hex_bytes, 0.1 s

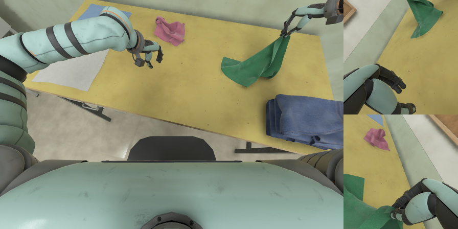R 462 339 464, 0 100 1, -45 -1 89, 0, tips 13 32 105, 18 43 106, 3 42 106. L -70 384 356, 0 100 0, -69 0 -73, 30, tips 13 -18 105, 17 -61 105, 4 -61 106. Base. Head 0 63. Camera 1326, 0 95 32, 100 0 0

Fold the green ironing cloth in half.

8777FC7857E280D7E3FFF8008008008008008008008008008008008008008008009ED800800800800800800800800800800800800800800
